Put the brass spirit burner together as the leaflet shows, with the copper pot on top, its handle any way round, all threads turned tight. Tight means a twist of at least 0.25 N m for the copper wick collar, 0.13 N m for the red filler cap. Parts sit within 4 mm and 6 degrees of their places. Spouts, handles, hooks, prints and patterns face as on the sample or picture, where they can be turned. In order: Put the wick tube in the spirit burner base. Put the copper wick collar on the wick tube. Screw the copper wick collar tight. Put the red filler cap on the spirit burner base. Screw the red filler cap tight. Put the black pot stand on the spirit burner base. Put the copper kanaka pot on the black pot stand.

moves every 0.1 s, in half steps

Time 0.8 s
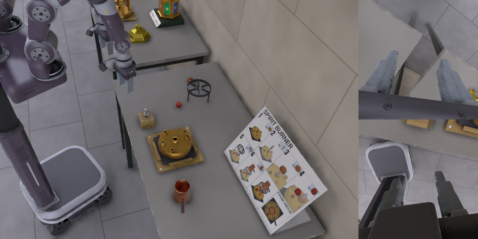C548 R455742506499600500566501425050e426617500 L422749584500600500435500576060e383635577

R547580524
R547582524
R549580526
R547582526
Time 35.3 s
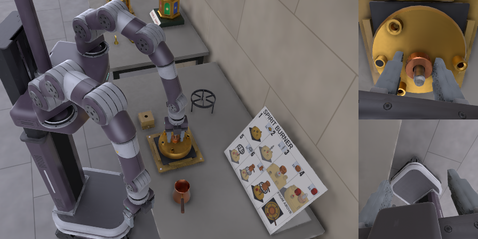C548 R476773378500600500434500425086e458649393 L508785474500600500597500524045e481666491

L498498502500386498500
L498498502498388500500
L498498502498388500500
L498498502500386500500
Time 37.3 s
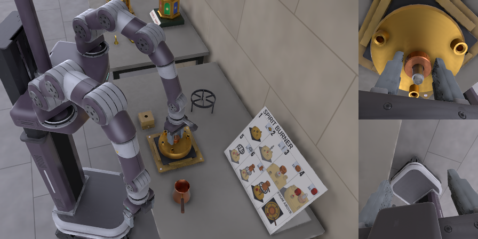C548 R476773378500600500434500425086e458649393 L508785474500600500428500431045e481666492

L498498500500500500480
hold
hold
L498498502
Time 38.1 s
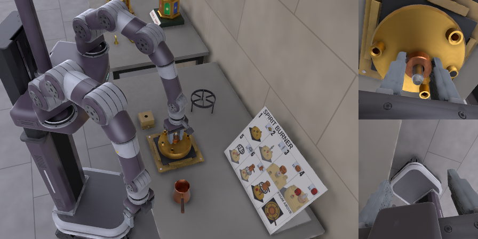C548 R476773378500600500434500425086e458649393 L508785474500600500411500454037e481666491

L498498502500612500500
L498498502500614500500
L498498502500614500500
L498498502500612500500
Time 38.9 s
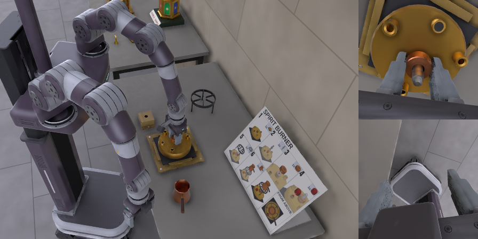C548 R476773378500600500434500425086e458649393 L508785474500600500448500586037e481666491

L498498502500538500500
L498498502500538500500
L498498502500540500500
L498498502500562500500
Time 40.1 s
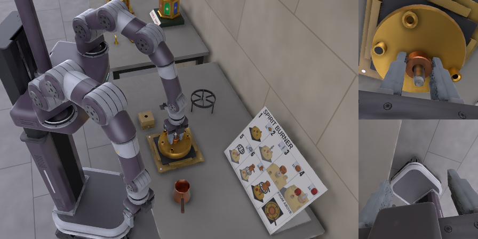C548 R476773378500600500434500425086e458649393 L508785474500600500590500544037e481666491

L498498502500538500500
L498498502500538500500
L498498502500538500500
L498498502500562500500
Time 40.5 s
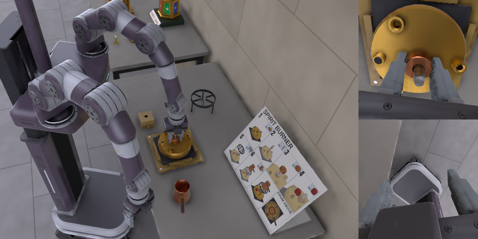C548 R476773378500600500434500425086e458649393 L508785474500600500598500521037e481667492

L498498502500592500500
L498498502500608500500
L498498502500610500500
L498498500500588500500
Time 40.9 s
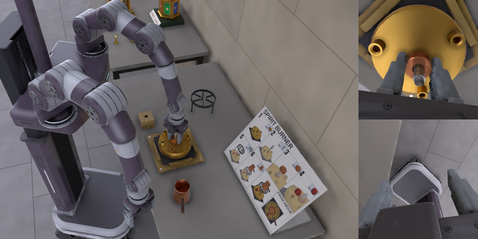C548 R476773378500600500434500425086e458649393 L508786474500600500582500443037e481667492

L498498500500560500500
L498498502500542500500
L498498502500536500500
L498498502500536500500
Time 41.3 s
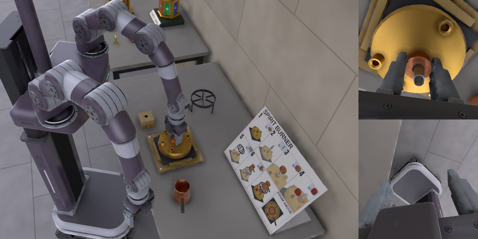C548 R476773378500600500434500425086e458649393 L508786474500600500561500420037e481667492

L498498502500540500500
L498498502500562500500
L498498502500590500500
L498498502500608500500
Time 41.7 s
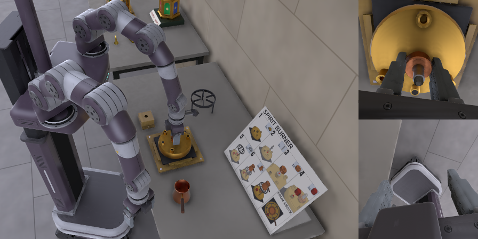C548 R476773378500600500434500425086e458649393 L508786474500600500512500401037e481667492

L498498502500610500500
L498498502500576500500
L498498500500532500500
hold
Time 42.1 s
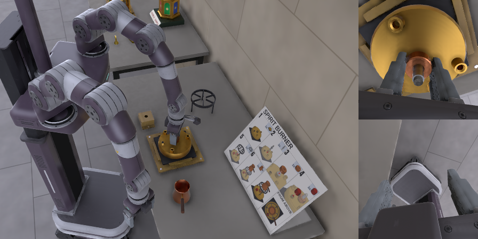C548 R476773378500600500434500425086e458649393 L508786474500600500468500405037e481667492

hold
L498498502500500500510
L498498502500500500508
L498498502500496500500
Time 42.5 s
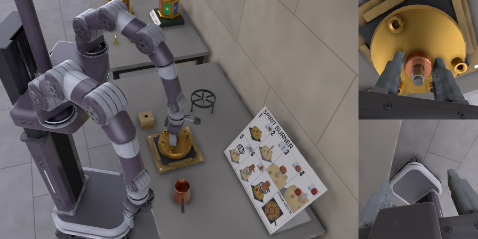C548 R476773378500600500434500425086e458649393 L508786474500600500468500405045e481667491

L498498502500462500500
L498498502500420500500
L498500502500394500500
L498500502500388500500
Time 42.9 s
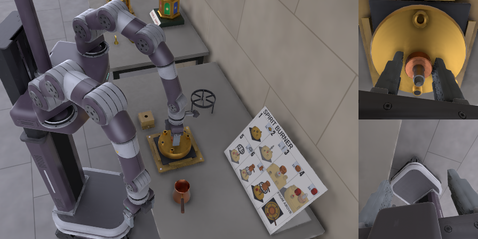C548 R476773378500600500434500425086e458649393 L508786474500600500526500403045e481667492

L498498502500386500500
L498498502500388500500
L498498502500386500500
L498498502500388500500
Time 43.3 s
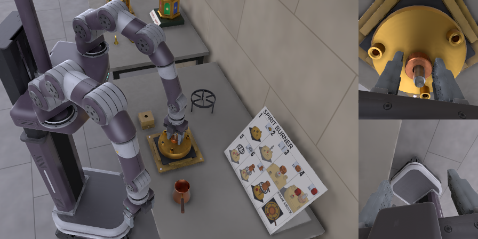C548 R476773378500600500434500425086e458649393 L508786474500600500589500454045e481667492

L498498500500386500500
L498498500500388500500
L498498502500386500500
L498498502500388500500
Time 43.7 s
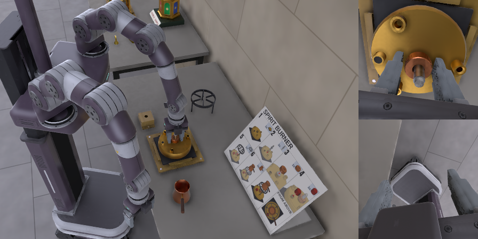C548 R476773378500600500434500425086e458649393 L508786474500600500594500535045e481667491

L497498503500388500500
L497498503500388500500
L498498502500386500500
L498498502500386500500
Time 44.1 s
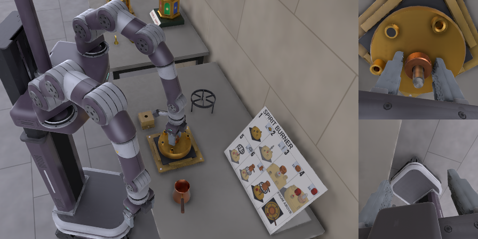C548 R476773378500600500434500425086e458649393 L508786474500600500538500592045e481667491

L498500502500388500500
L498500502500388500500
L498498500500386500500
L498498500500386498500
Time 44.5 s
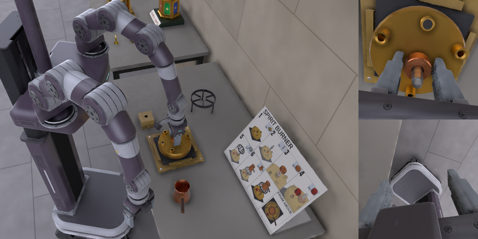C548 R476773378500600500434500425086e458649393 L508786474500600501457499590045e481667491

L498498502500388498500
L498498502498388500500
L498498502498386500500
L498498502500388500500
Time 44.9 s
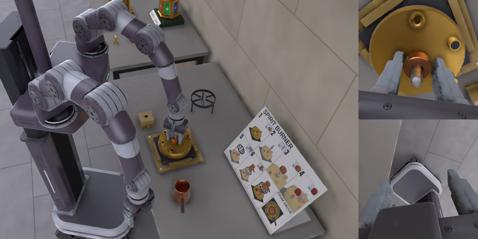C548 R476773378500600500434500425086e458649393 L508786474500600500405500530045e481667491

L498498502500388500500
L498498500500388498500
L498498502500386498500
L498498502500390500500
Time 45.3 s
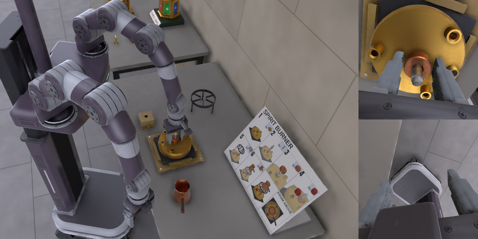C548 R476773378500600500434500425086e458649393 L508786474500600500413500450045e480667491

L498498502500424500500
L498498502500468500500
hold
hold
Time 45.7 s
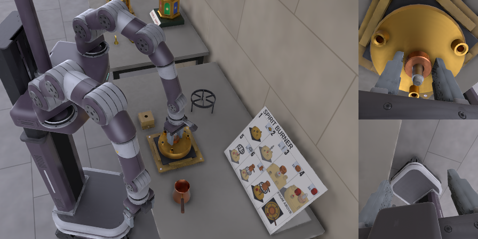C548 R476773378500600500434500425086e458649393 L508786474500600500428500431045e481667491

L498498500500502500480
hold
hold
hold
L498498502500502500500
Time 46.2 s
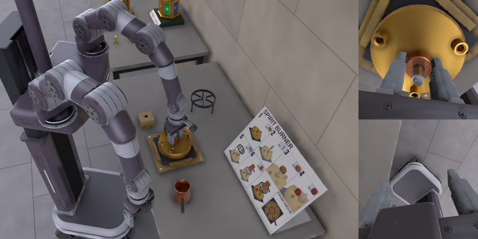C548 R476773378500600500434500425086e458649393 L508786474500600500427500431037e481667491

L498500502500536500500
L498500502500582500500
L498500502500606500500
L498500502500612500500
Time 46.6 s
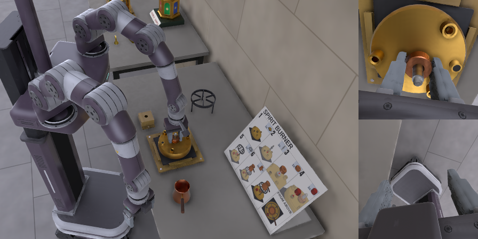C548 R476773378500600500434500425086e458649393 L508786474500600500404500473037e481667491

L497500503500612500500
L496500501500614500500
L496500501500614500500
L497500503500614500500
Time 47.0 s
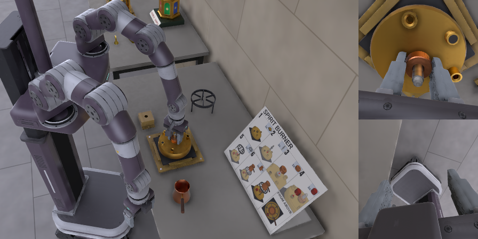C548 R476773378500600500434500425086e458649393 L508786474500600500421500561037e481667491

L497500503500612500500
L498498500500482500500
hold
hold
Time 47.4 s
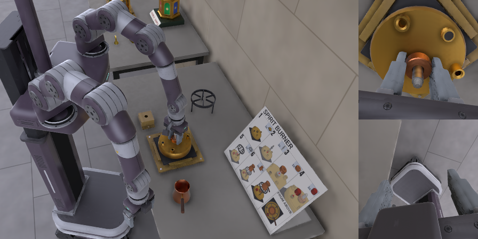C548 R476773378500600500434500425086e458649393 L508786474500600500422500563036e481667491

hold
hold
L498498502500518500500
L498498502500534500500
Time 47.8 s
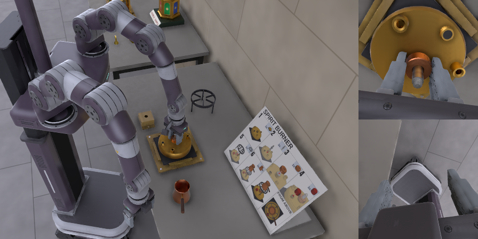C548 R476773378500600500434500425086e458649393 L508786474500600500428500569036e481667491

L498498502500528500500
hold
hold
L498498502500514500500
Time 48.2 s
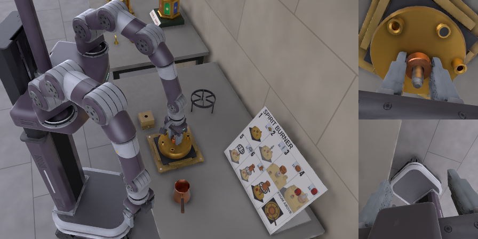C548 R476773378500600500434500425086e458649393 L508786474500600500434500575036e481667491

L498498502500526500500
L498498502498522500500
hold
hold
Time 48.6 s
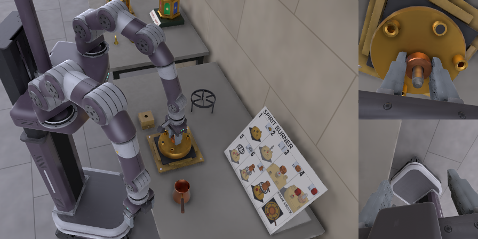C548 R476773378500600500434500425086e458649393 L508786474500600500444500583036e481667491

hold
L498498502500502500514
hold
hold
L498498500
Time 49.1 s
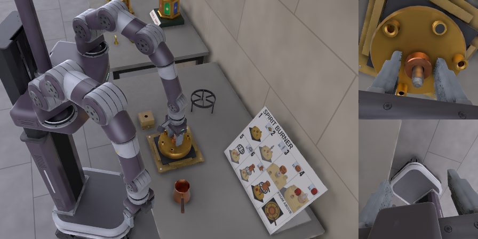C548 R476773378500600500434500425086e458649393 L508786474500600500444500583050e481667491

L498484500
L498460502
L500432508500490500500
L502408516500472500500
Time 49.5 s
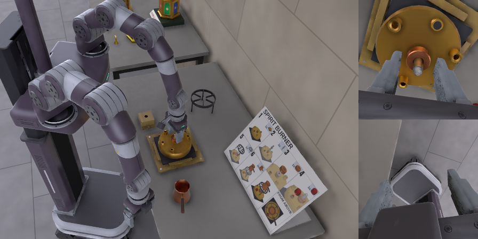C548 R476773378500600500434500425086e458649393 L508778474500600500442500582050e479660493

L502404536500452500500
L503418565500432500500
L507442593500420502500
L506470609500416502500
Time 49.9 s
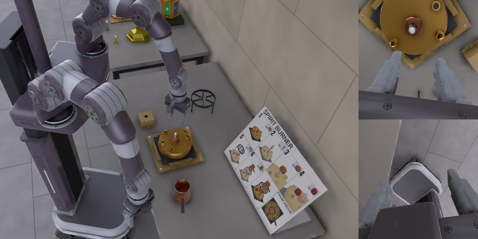C548 R476773378500600500434500425086e458649393 L509761486501600499413501549050e477644503

L507496613500416502500
L505518614502416502500
L505534612502416502500
L504544608502416500500
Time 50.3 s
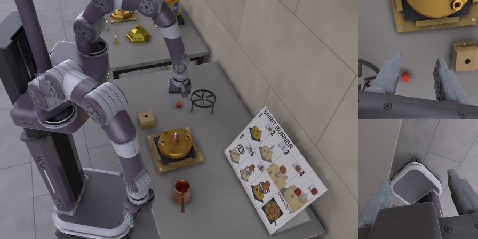C548 R476773378500600500434500425086e458649393 L511763507500600499400500497050e481644517

L505554603502414500500
L504564598502416500500
L505570593502416500500
L504574589502416500500
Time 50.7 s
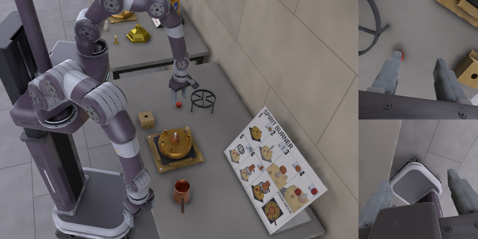C548 R476773378500600500434500425086e458649393 L512774527499600499420499440050e487655530

L503572577502424500500
L502560561502438498500
L501540539502460498500
L500518518502480498500
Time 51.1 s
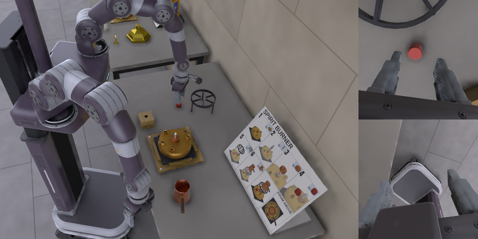C548 R476773378500600500434500425086e458649393 L514789542500600499460499408050e490666540

hold
hold
hold
hold
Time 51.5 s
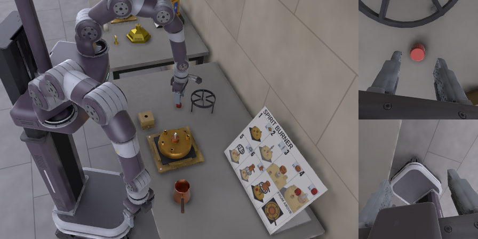C548 R476773378500600500434500425086e458649393 L514789543500600500463500407050e490667540

L498500500
L498500498
hold
hold
hold
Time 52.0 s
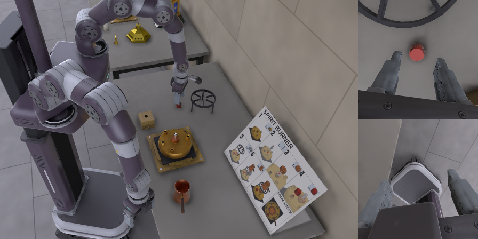C548 R476773378500600500434500425086e458649393 L514790543500600500463500407050e490667540

L498512502
L499526504
L499538504
L498542502500500500500
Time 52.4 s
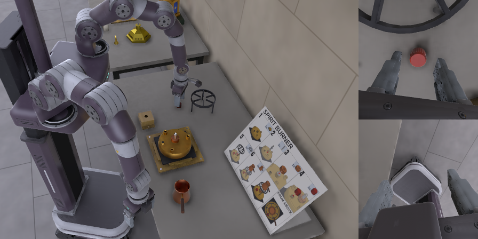C548 R476773378500600500434500425086e458649393 L514796543500600500463500407050e491672540

L498536500
L498526500
L498512500
hold
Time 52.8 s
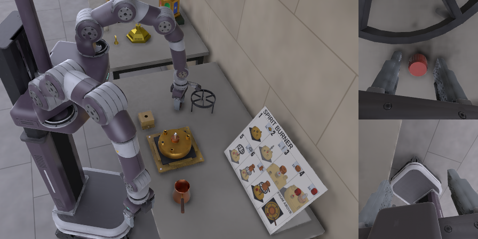C548 R476773378500600500434500425086e458649393 L514801543500600500463500407050e491678540

hold
L496498501500500500460
L498500500500500500460
L498500500500500500468
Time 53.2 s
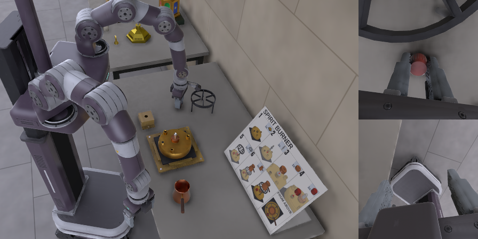C548 R476773378500600500434500425086e458649393 L514801543500600500463500407026e491678540

hold
L498496500
L497480495500504500500
L492462483500506500500
L482448459500512500500
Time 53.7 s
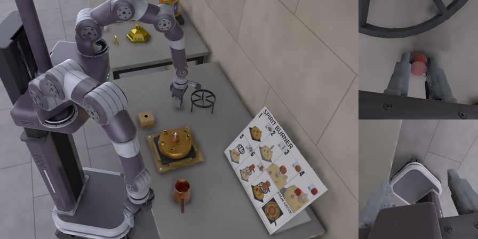C548 R477773378500600500434500425086e458649393 L513797541500600500461500408026e491674539

L473442436498516500500
L466444424498518502500
L463448418500520502500
L460452417500520500500
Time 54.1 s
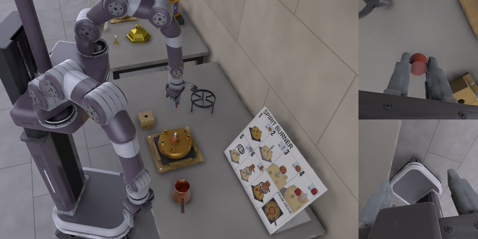C548 R476773378500600500434500425086e458649393 L507786526500600501449501414026e488661527

L460456415498520500500
L456462414498520502500
L453468412498520502500
L455474410498520500500
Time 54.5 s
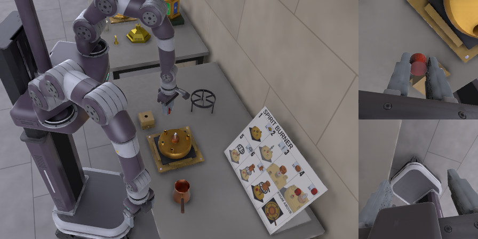C548 R476773378500600500434500425086e458649393 L498778508500600501437500422026e482653513

L458478407498520500500
L470482402498520500500
L483486399498520500500
L497490398498520500500
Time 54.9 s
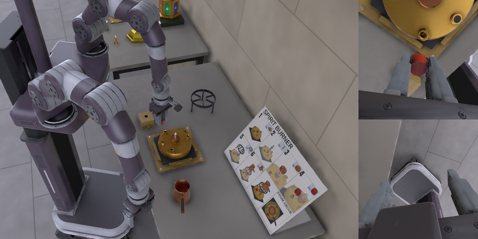C548 R476773378500600500434500425086e458649393 L492774488500600500427500432026e475650498

L508492402498518500500
L513496421498516500500
L514498444498512500500
L509498469
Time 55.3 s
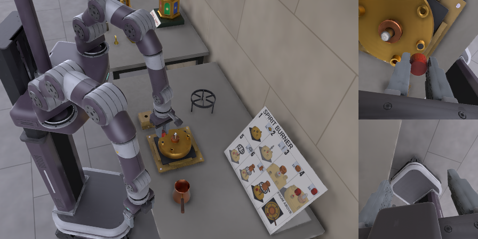C548 R476773378500600500434500425086e458649393 L494773471500600500419500441026e472652489

hold
hold
hold
L498518502
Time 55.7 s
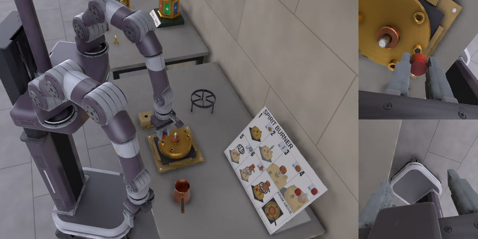C548 R476773378500600500434500425086e458649393 L494773469500600499419500441026e472653488

L497536505
L497544505
L499542504
L498534502
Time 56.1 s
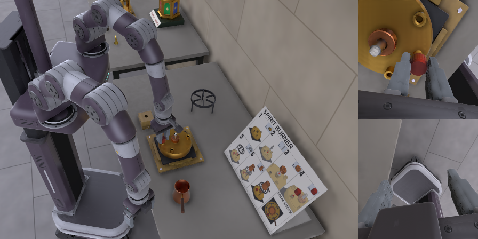C548 R476773378500600500434500425086e458649393 L494780469500600500419500441026e474660487

L498522502
L497510503
hold
hold
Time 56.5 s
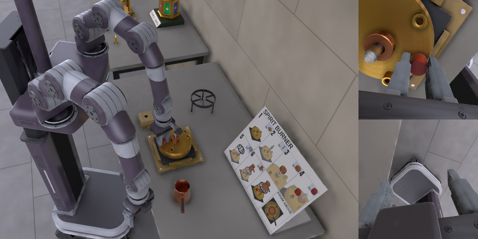C548 R476773378500600500434500425086e458649393 L494784469500600500419500441026e474663486

hold
L498498502
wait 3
L498500502502546500506
L498502502502592500500
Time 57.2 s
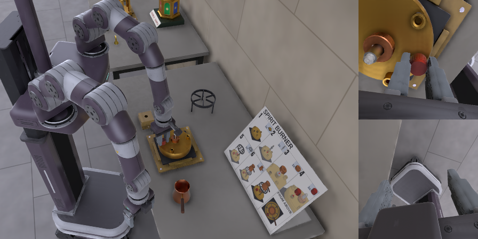C548 R476773378500600500434500425086e458649393 L494784469500600500413500452026e474663486

L498504502500612500500
L498504502500614500500
L498504502500614500500
L498504502500614500500
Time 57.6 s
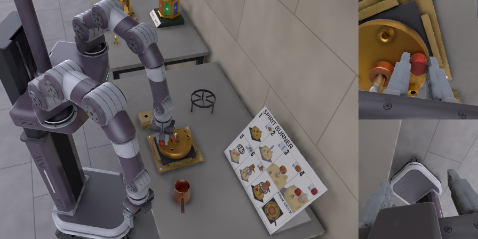C548 R476773378500600500434500425086e458649393 L494784469500600500402500521026e474663486

L498504502500614500500
L498504502500612500500
L498504502500614500500
L498504502500614502500
